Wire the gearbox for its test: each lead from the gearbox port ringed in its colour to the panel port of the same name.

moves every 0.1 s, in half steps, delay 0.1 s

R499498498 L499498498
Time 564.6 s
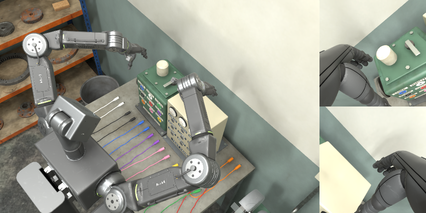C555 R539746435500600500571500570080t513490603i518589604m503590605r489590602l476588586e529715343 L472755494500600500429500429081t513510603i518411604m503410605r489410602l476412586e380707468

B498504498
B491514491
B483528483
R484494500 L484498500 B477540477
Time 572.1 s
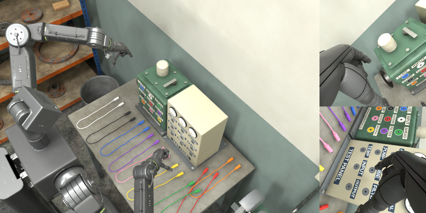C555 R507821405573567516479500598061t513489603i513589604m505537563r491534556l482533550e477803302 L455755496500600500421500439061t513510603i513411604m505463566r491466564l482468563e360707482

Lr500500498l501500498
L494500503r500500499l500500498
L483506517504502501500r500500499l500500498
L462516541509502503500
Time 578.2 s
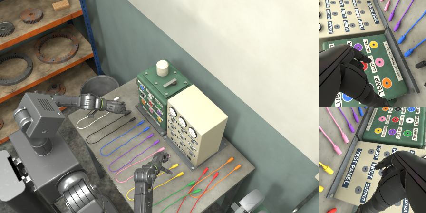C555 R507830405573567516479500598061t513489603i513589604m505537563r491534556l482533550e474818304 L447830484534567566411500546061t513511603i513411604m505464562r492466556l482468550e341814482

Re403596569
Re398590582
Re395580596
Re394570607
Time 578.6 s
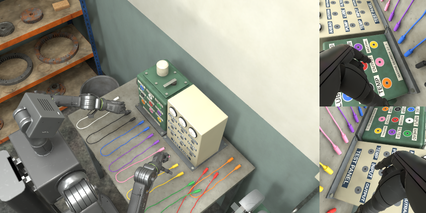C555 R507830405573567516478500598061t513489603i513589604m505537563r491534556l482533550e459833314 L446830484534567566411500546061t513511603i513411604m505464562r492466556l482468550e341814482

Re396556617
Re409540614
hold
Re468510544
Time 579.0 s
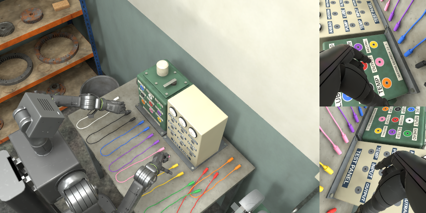C555 R507830405573567516478500598061t513489603i513589604m505537563r491534556l482533550e443843332 L446830484534567566411500546061t513511603i513411604m505464562r492466556l482468550e341814482

hold
hold
hold
hold
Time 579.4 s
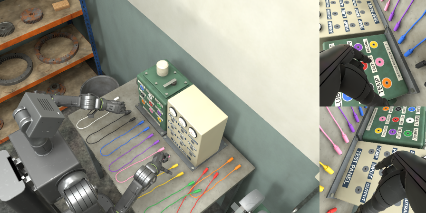C555 R507830405573567516479500598061t513489603i513589604m505537563r491534556l482533550e439844337 L446830484534567566411500546061t513511603i513411604m505464562r492466556l482468550e341814482

R502514494501492498500t500503501i500492502e510496467 Lt500497501i500503501
R509530489502484497500t500509501i500487501e518490435 Lt500491501i500508501
R514550483502472494500t500511501i500485501 Lt500489501i500511501
R518560481503466492500t500512500i500489500 Lt500488500i500513500
R520570480505462491500t500511500i500488500 Lt500489500i500512500
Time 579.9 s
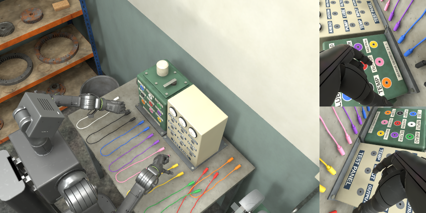C555 R508834404572566521472500596046t513498605i513576605m505537563r491534556l482533550e441843329 L446830484534567566411500546048t513502605i513420605m505464562r492466556l482468550e341814482

R524576483505464491500t500512500i500488500 Lt500488500i500513500
R529580489503470492500t500512500i500489500 Lt500486500i500513500
R532580497502478494500t500510500i500490500e520488478 Lt500489500i500512500
R530572503502486497500t500509500i500494500e517496501 Lt500491500i500510500
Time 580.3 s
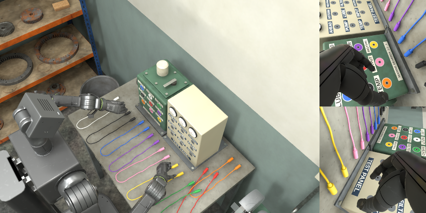C555 R511846402570561537453500588025t513512605i513562606m505537563r491534556l482533550e444840317 L446830484534567566411500546026t513488605i513436605m505464562r492466556l482468550e341814482

R527558508t500509500i500496500 Lt500492500i500505500
R518538506t500503499i500494498m500500499r500500499 Lt500497500i500503500
Rt500501500i500498500m501500500 Lt500496500
Rt499500500m501500500 Lt500497499i500505499
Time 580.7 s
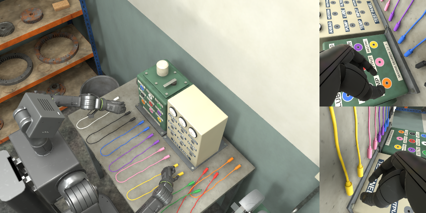C555 R516857403568560542447500585011t513522604i513555605m505536562r491534556l482533550e446839318 L447830484534567566411500546011t513478605i513444605m505464562r492466556l482468550e341814482

Rt500506499i501496499m500500499l500500499 Lt500498500i500501500
Rt500502500i500501500m499500500l501500500
Rt500502500
R500508500
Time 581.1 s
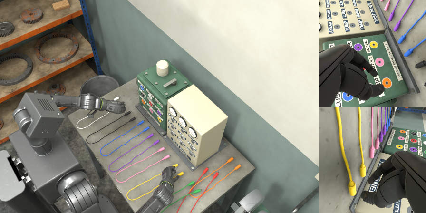C555 R517858403568560542447500585007t513524604i513552605m505536562r491534555l482533550e446839318 L446830484534567566411500546008t513476605i513446605m505464562r492466556l482468550e341814482

R506524502500498500500
R508536503500496500500
R506542502
R502536501
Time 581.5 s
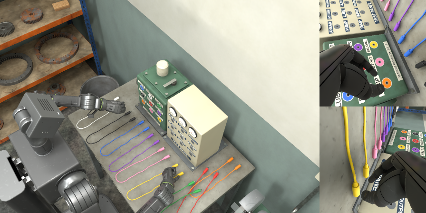C555 R517861404567560543447500585008t513524604i513554605m505537562r492534555l483533550e447839318 L446830484534567566411500546009t513476605i513446605m505464562r492466556l482468550e341814482

R498524499
R498514499
hold
hold
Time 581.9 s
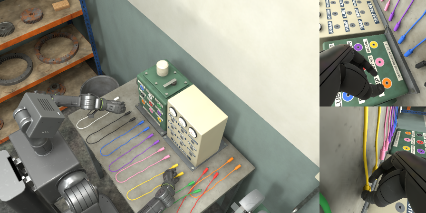C555 R518866404567560543446500584008t513524604i513554605m505537562r492534555l483533550e447839319 L446830484534567566411500546009t513476605i513446605m505464562r492466556l482468550e341814482

hold
R498498499t500504500i500495500
hold
Rt500504500i500495500
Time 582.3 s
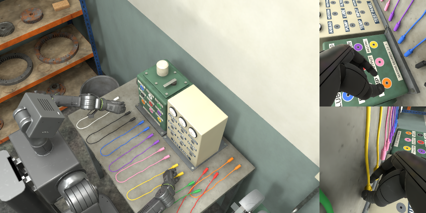C555 R518866404567560543446500584006t513526604i513552606m505536562r492534555l483533550e447839319 L446830484534567566411500546009t513476605i513446605m505464562r492466556l482468550e341814482

Rt500504500i501495500
Rt500504500i501495500
Rt500504500i501494500
Rt500502499i500497499
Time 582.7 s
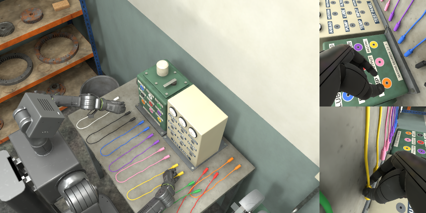C555 R518866404567560543446500584000t513530605i514548606m505536562r492534555l483533550e447839319 L446830484534567566411500546009t513476605i513446605m505464562r492466556l482468550e341814482

Rt501506498i501493497m500500498r500500499l500500499
Ri501493496m500500497r500500497l500500498
Ri501496498
Rt501508499i501494498m500500497l500500498
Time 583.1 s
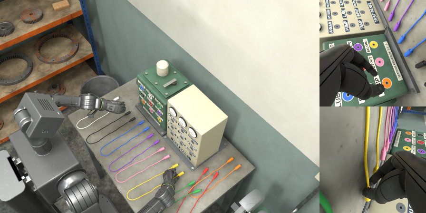C555 R518866404567560543446500584000t513529605i514545606m505537560r492534553l482533548e447839319 L446830484534567566411500546009t513476605i513446605m505464562r492466556l482468550e341814482

Rr500501498
R498490499l500501499
R497476498
R491456493
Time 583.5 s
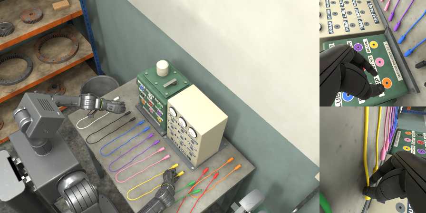C555 R518865404567560543446500584000t513530605i514546606m505537558r492534551l482533547e447839319 L446830484534567566411500546009t513476605i513446605m505464562r492466556l482468550e341814482

R478440486e492496484
R469436481e485496481
R465442480
R472456483t500508497i501492497l500500499
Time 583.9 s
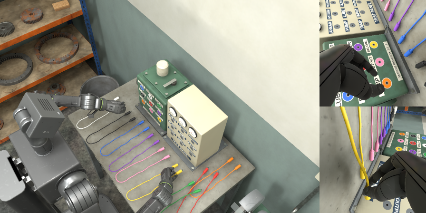C555 R515856402567560543446500584000t513530605i514546606m505537558r492535551l482534547e446839316 L446830484534567566411500546009t513476605i513446605m505464562r492466556l482468550e341814482

R482474491t500509497i501491497m500500499r500500499
R494488495500500500500t501509497i502490497
R497496498m500500499
Rr500501499l501500499
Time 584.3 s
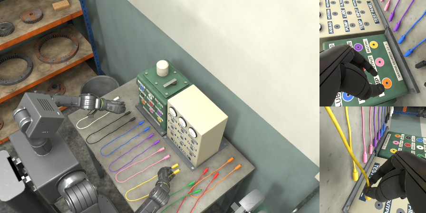C555 R512852401567560543446500584000t512531605i514546606m505537557r492534550l482534546e444838314 L446830484534567566411500546009t513476605i513446605m505464562r492466556l482468550e341814482

Rm500501499
hold
R500496500
R502478504500498500500
R504452508499496502500
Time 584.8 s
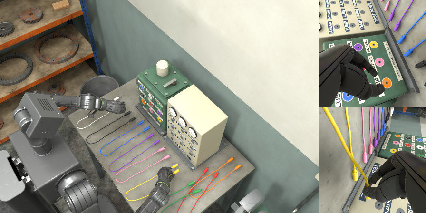C555 R512852401567560543446500584000t512530605i515545606m505537556r492535550l482534545e444838314 L446830484534567566411500546009t513476605i513446605m505464562r492466556l482468550e341814482

R507418513499494502500
R510392520499492502500e568488523
R512374524499492502500e592472519
R513366525499490502500e611454510
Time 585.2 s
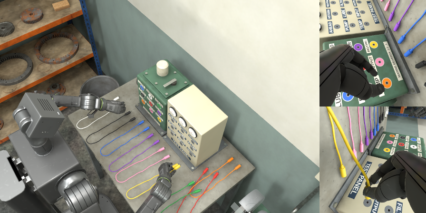C555 R513841403565561545444500583000t512530605i515545606m505537556r492535550l482534545e451837315 L446830484534567566411500546009t513476605i513446605m505464562r492466556l482468550e341814482

R516366528499490502500e626430497
R521378529499490502500t502511497i501490496m501500499r500500499l500501499e629416494
R530410533t502512497i501489496e604428510
R539448538500496503500m500500498
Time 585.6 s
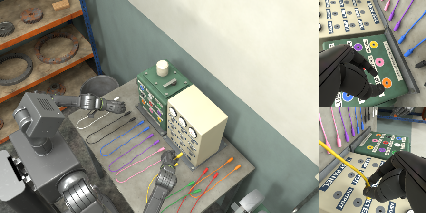C555 R516820408562562547439501579000t512530605i515545606m505538555r492535549l482534545e470828316 L446830484534567566411500546009t513476605i513446605m505464562r492466556l482468550e341814482

R542482538r500501499
R537500534l500500499
R524504521
R511502511
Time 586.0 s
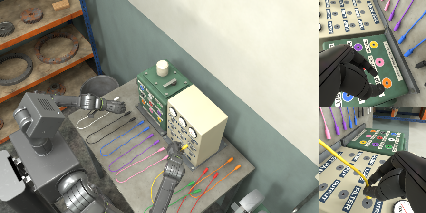C555 R522814414561563548438500578000t512531605i514546606m505538554r492536548l482535544e480822321 L447830484534567566411500546009t513476605i513446605m505464562r492466556l482468550e341814482

hold
hold
hold
hold
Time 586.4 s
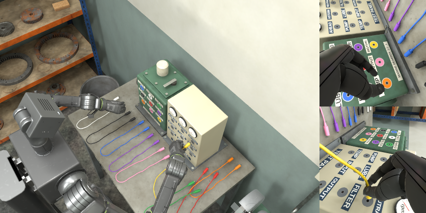C555 R524815416561563548438500578000t512531605i514546606m505538554r492536548l482535543e481821322 L446830484534567566411500546009t513476605i513446605m505464562r492466556l482468550e341814482

hold
R504502498
R508504499
R508504499
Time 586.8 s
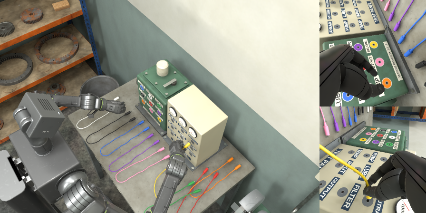C555 R524815416561563548438500578000t512531605i514546606m505538554r492536548l482535543e481822322 L446830484534567566411500546009t513476605i513446605m505464562r492466556l482468550e341814482

R507502501
R504498501
R503498502
R503498502
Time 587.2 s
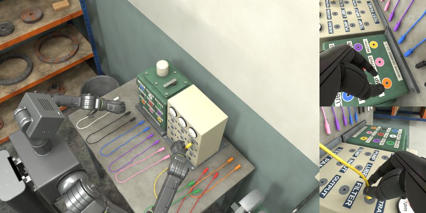C555 R526816416561563548438500578000t512531605i514546606m505538554r492536548l482535543e481821323 L447830484534567566411500546009t513476605i513446605m505464562r492466556l482468550e341814482

R505498504
R504498505
R505498506
R504500511502500497500
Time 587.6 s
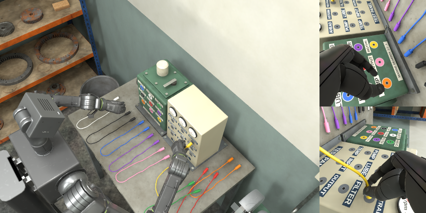C555 R526815417561563548438500578000t512531605i514546606m505538554r492536548l482535543e481821324 L446830484534567566411500546009t513476605i513446605m505464562r492466556l482468550e341814482

R507500513505500494500
R509502515507500491500
R513502513509500489500
R517504514509500489500
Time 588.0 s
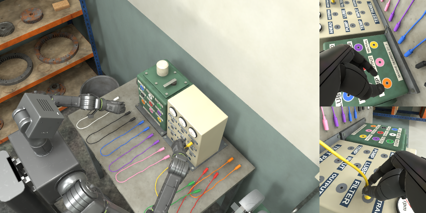C555 R527815418562561550438500578000t514531605i515546606m505538554r492536548l482535543e481822325 L446830484534567566411500546009t513476605i513446605m505464562r492466556l482468550e341814482

R520504513507500491500
R520504513
R519504512
hold
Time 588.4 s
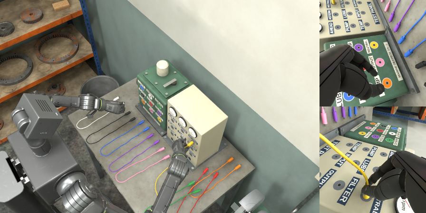C555 R528815419565556552437500578000t515530606i515546606m505538554r492536548l482535543e480823325 L446830484535567566411500546009t513476605i513446605m505464562r492466556l482468550e341814482

hold
R515504507501502498500
hold
hold
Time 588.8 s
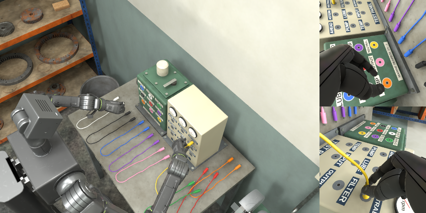C555 R528815419565555552437500578000t516531606i515546606m505538554r492536548l482535543e480823325 L446830484535567566411500546009t513476605i513446605m505464562r492466556l482468550e341814482

hold
hold
R509504505
R503504500
R498502496
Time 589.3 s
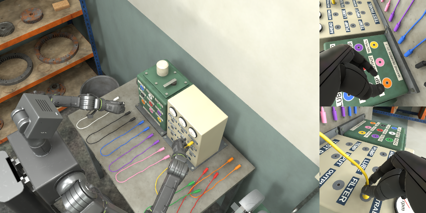C555 R528815419566555552438500578000t515531606i515546606m505538554r492536548l482535543e480823325 L446830484535567566411500546009t513476605i513446605m505464562r492466556l482468550e341814482

R493502492
hold
R494500495
Rt500510496i501489496
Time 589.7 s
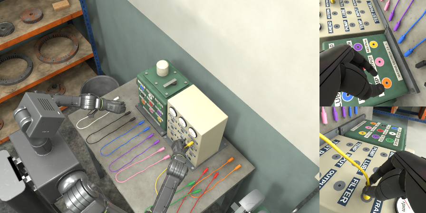C555 R527815419566555552438500578000t513531605i514546606m505538554r492536548l482535543e479823323 L447830484534567566411500546009t513476605i513446605m505464562r492466556l482468550e341814482

Rt500508497i501491497m500500501r500499500l500500501
Rt500508498m500500502r500499501l500500502
Rr500499502
Rt501507498i501492498m500499502
Rt501502499i500499499m500499504r500500502l501499502
Rt500496499i499506499m500499506l500499503
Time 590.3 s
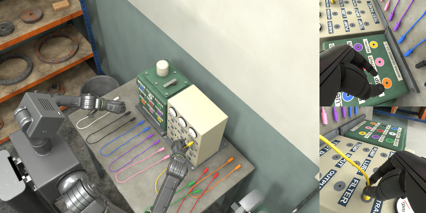C555 R527815418566555552438500579000t512531605i514546606m505537556r492535550l482534545e479823323 L447830484534567566411500546009t513476605i513446605m505464562r492466556l482468550e340814482

Rt500494499i499508499m500500505r500498504l500499504
Rt500493499i499508499m500500503
Rt500496500i499505500
Ri499502500r500500502
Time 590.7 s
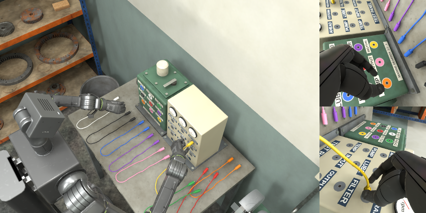C555 R527815418566555552438500578008t512524604i513554605m505536562r492533554l482533549e479823323 L446830484534567566411500546009t513476605i513446605m505464562r492466556l482468550e340814482

Rl501500501
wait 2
R484486488 L491494505500502500500
R468478475 L483490512500506500500
R445482463e480504464 L476486517500508500500
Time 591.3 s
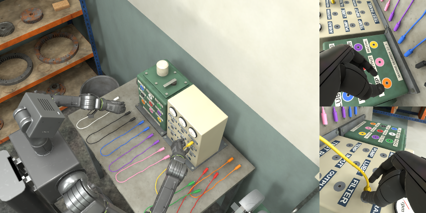C555 R527815418566555552438500578009t513524605i513555605m505536562r492533555l483533550e479823323 L446830484534567566412500547009t513476605i513446605m505464562r492466556l482468550e340814483

R430500460499504502500e463514456 L474486518500508500500
R431540472498506503500e447528464 L480488512
R440580489496510505500
R450608502496510505500
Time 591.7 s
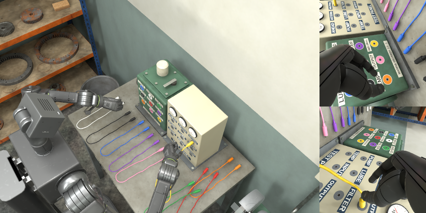C555 R517815412566555551439500580009t513524605i513555605m505536562r492533555l483533550e474825316 L443828487537567564414500550009t513476605i513446605m505464562r492466556l482468550e335807485

R454620507496512505500
R455624508496512505500e420542499
R460624509496510505500e422540505
R473618512496508505500
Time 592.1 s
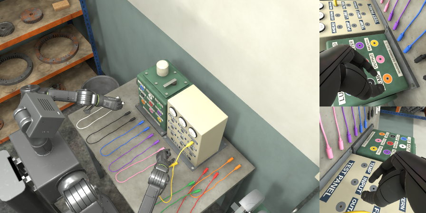C555 R510833413568558545445500583009t512524605i513555605m505536562r492533555l483533550e462832314 L443828487537567564414500551009t513476605i513446605m505464562r492466556l482468550e335806485

R491608515498506503500
R508590516
R519570515
R517544508
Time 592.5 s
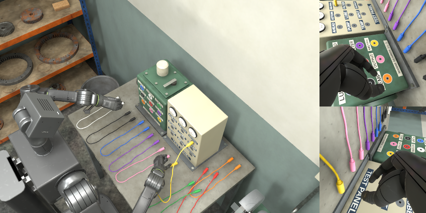C555 R507852416568560542448500585009t513524605i513555605m505536562r492533555l483533550e454836316 L442828487537567564414500550009t513476605i513446605m505464562r492466556l482468550e335806485

hold
hold
hold
hold
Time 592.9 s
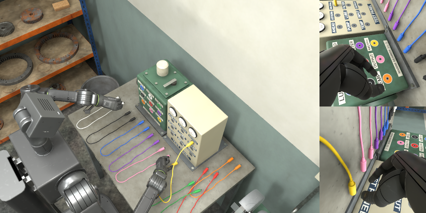C555 R509857417569560541448500585009t513524605i513555605m505536562r492533555l483533550e454836317 L443828487537567564414500550009t513476605i513446605m505464562r492466556l482468550e335806485

hold
R503514502
R509532505500500503500
R508542506
R506542502e498504509
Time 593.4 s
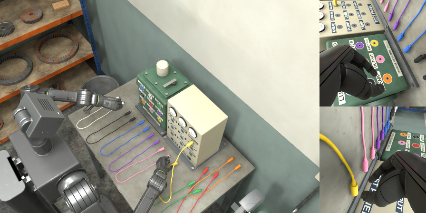C555 R510859417568560541448500585009t513524605i513555605m505536562r492533555l483533550e455836318 L442828487537567564414500550009t513476605i513446605m505464562r492466556l482468550e335806485

R503530500
R498520499
R498508499
hold
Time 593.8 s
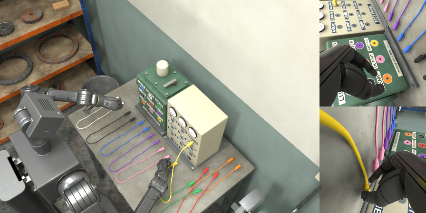C555 R511865418568561542448499585009t513524605i513555605m505536562r492533555l483533550e454837319 L443828487537567564414500550009t513476605i513446605m505464562r492466556l482468550e335806485

hold
Rt500503500i500498500
Rt500505500i500495500
Rt500505500
Rt500505500i501495500
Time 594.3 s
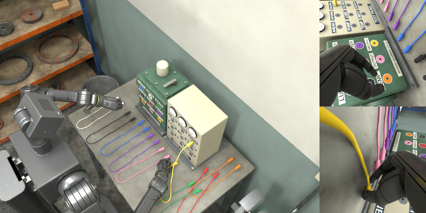C555 R511866418568561541448500585006t513526605i513553605m505536562r492533555l483533550e454837319 L443828487537567564414500550009t513476605i513446605m505464562r492466556l482468550e335806485

Rt500505500i501495500
Rt500505500i501495500
Rt500502500i500498500
Rt501505498i501495498l500500499
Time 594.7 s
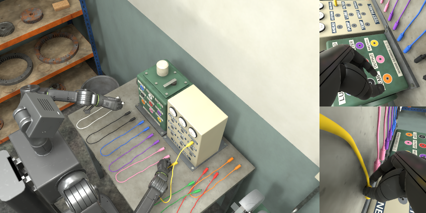C555 R511866418568561541448500585000t513531605i514548606m505536562r492533555l483533550e454837319 L443828487537567564414500550009t513476605i513446605m505464562r492466556l482468550e335806485

Rt501509496i501491496m500500497r500500498l500500498
hold
Rt501509497i501491497r500500497l500500498
Rm500500497l500500498
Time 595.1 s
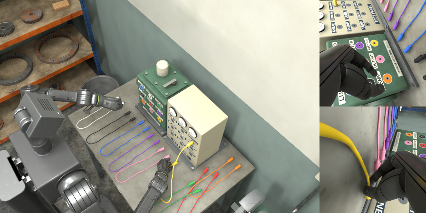C555 R511866418568561541448500585000t513531604i514547605m505536560r492533554l482533549e454837319 L443828487537567564414500550009t513476605i513446605m505464562r492466556l482468550e335806485

R498496499r500500498
R497484498m500500497r500500498l500500498
R494466495
R484448488m500500497r500500498l500501498
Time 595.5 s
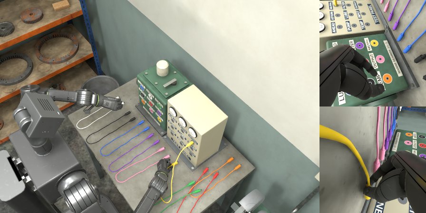C555 R511865418568561541448500585000t513531604i513547605m505537557r492533551l482533546e454837319 L443828487537567564414500550009t513476605i513446605m505464562r492466556l482468550e335806485

R474436482
R468438480
R468448483m500501499r499501499l500501499e485498483
R479464488e487500490
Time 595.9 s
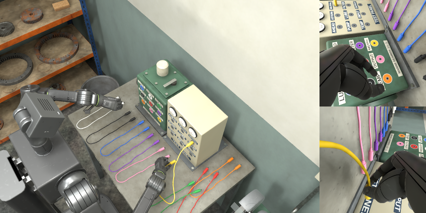C555 R507856416568561541448500585000t513531604i513547605m505537554r492533549l482534545e453836316 L443828487537567564414500550009t513476605i513446605m505464562r492466556l482468550e335806485

R488482493e492500497
Re498500499
Rr500501499l500500499
hold
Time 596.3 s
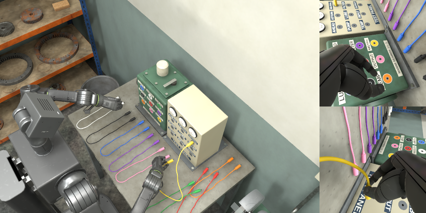C555 R505852414568561541448500585000t513531604i513547605m505538554r491534549l482535544e452836315 L443828487537567564414500550009t513476605i513446605m505464562r492466556l482468550e335806485

hold
hold
hold
hold
